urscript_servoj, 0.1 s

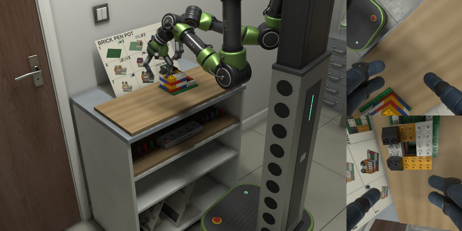R joints -40 3 108 -37 -69 -127, 513 40 218, 29 11 -95, -95 19 -26, 60, tips 0 -39 146, 12 38 147, -12 38 147. L joints -9 -13 128 -26 -84 -141, 416 219 206, 0 0 -100, 82 57 0, 49, tips 0 34 145, 12 -32 146, -12 -32 146. Torso joints 772. Base. Camera -683 1331 930, 58 -63 -51, -75 -66 -3
servoj([-0.6935, 0.0576, 1.8918, -0.6441, -1.2028, -2.2116]) # right
rq_move(134) # right
set_thumb([0.000, -0.039, 0.146]) # right
set_index([0.012, 0.038, 0.147]) # right
set_middle([-0.012, 0.038, 0.147]) # right
servoj([-0.1510, -0.2249, 2.2310, -0.4586, -1.4707, -2.4594]) # left
rq_move(157) # left
set_thumb([0.000, 0.034, 0.145]) # left
set_index([0.012, -0.032, 0.146]) # left
set_middle([-0.012, -0.032, 0.146]) # left
set_torso([0.772])
set_base([0.000, 0.000, 0.0000])

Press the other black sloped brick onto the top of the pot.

halt
